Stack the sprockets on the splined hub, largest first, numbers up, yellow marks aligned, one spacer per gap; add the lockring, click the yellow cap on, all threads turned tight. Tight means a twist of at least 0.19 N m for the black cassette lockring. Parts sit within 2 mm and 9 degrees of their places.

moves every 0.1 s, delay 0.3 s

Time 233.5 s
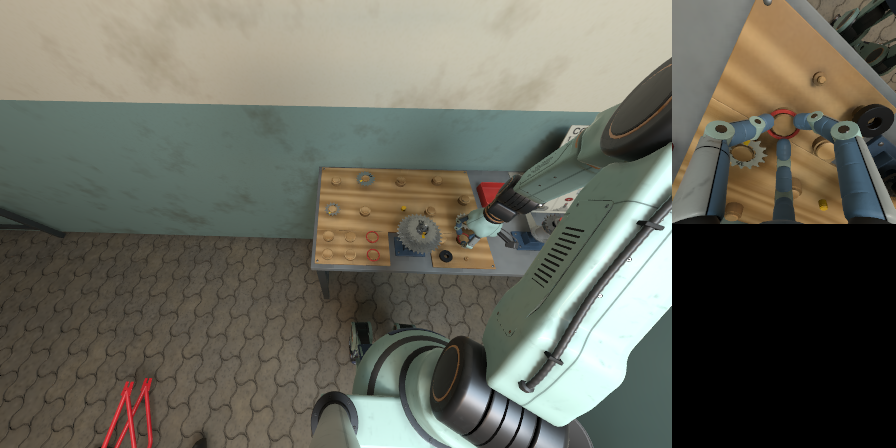C562 R610674328499600500400499493028t500478646i519510646m480511646e586534295

R489451498
R482450497499500500500
R475455497
R467460497499500500500
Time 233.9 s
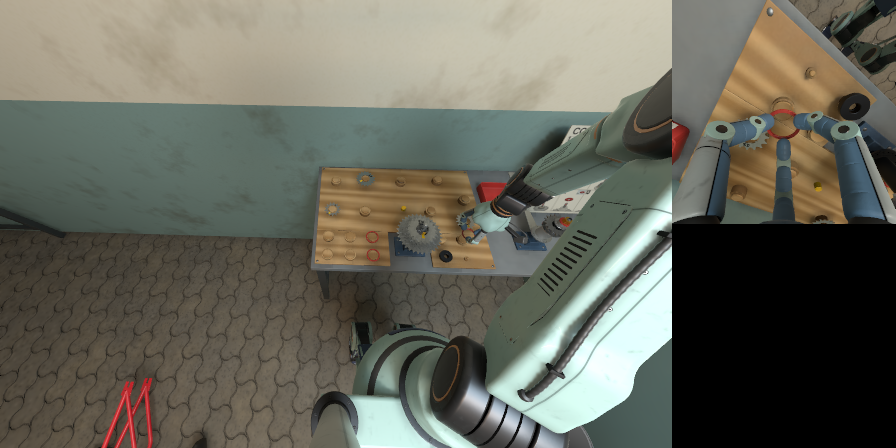C562 R609662328499600501400499493028t500478646i519510646m480511646e582527288

R460467495
R454474494499500500500
R450482495
R448489495
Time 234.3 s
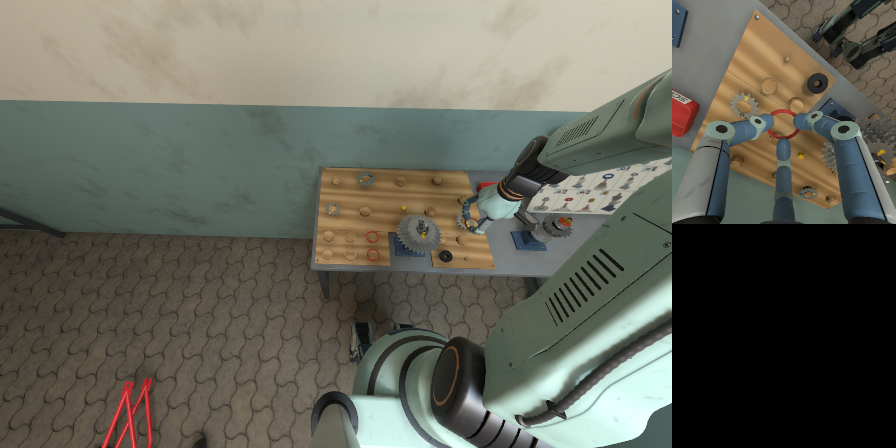C562 R599642327500600500400500493028t500478646i519510645m480511646e570515275

R450498495
R454507495
R466515496
R483519498
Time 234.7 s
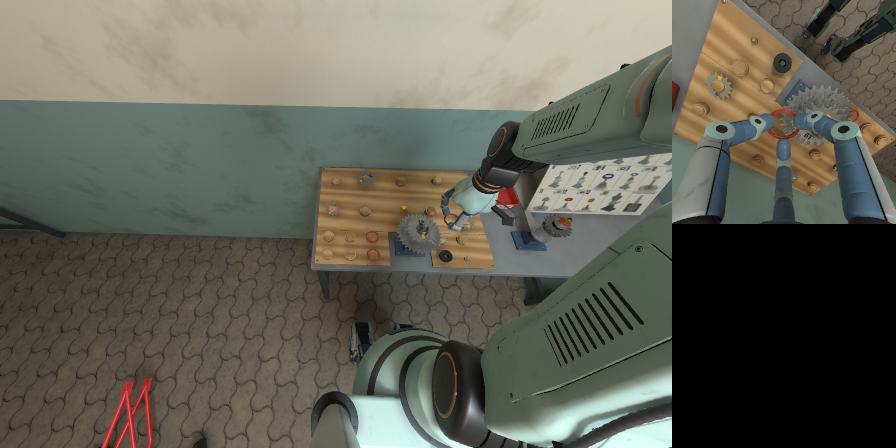C562 R578633324501600500400501493028t500478646i519510645m480511646e560509265

R496517500
R500510501
R500505500
hold
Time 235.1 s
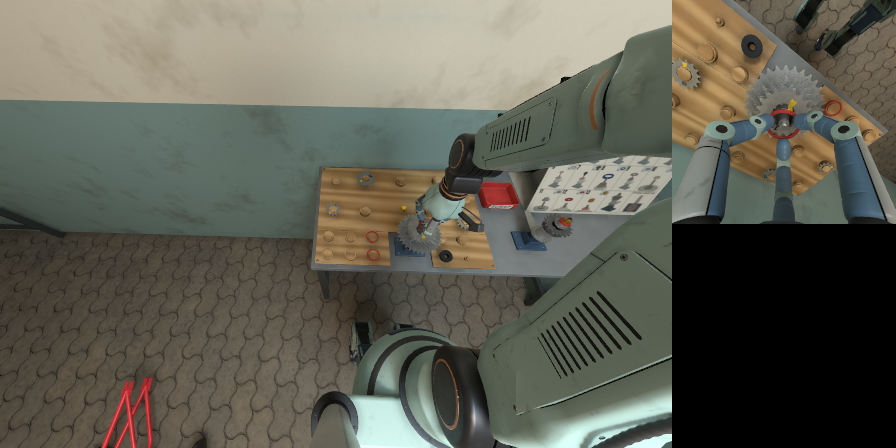C562 R564639322501600499400501493028t500478646i519510645m480511646e557509267

hold
hold
R500501500501500499500
R499502500
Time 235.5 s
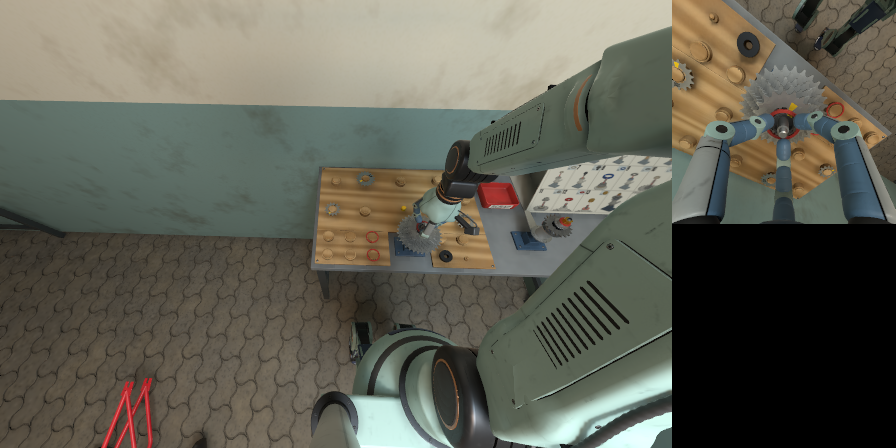C562 R563641322500600499400500493028t500478646i519510645m480511646e557510269

R499502500
R500502500
hold
R500501500
hold
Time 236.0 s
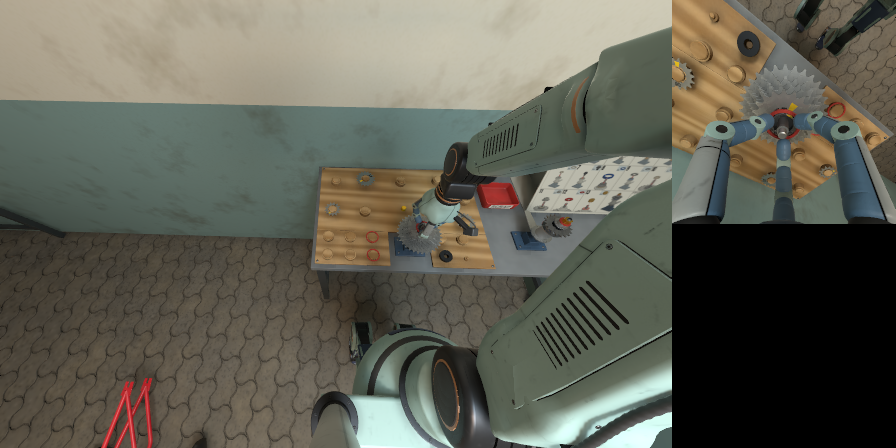C562 R563642322501600500400501493028t500478646i519510645m480511646e557510269

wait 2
R500501500i496498498
Rt500500499i498500499m503499499
R500501500t500496500i503502500m498502500
Rt500492501i507504501m495504501
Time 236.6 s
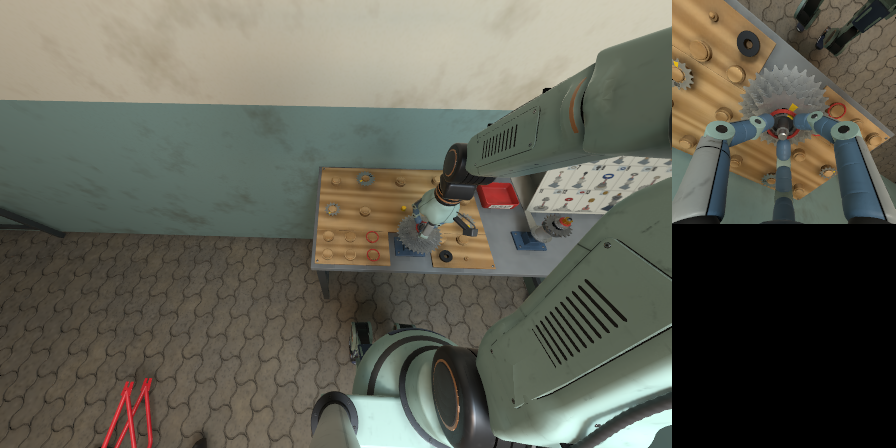C562 R563643322501600500400501493028t500478646i519510645m480511646e557511269

Rm494504501
Ri505503501
hold
hold
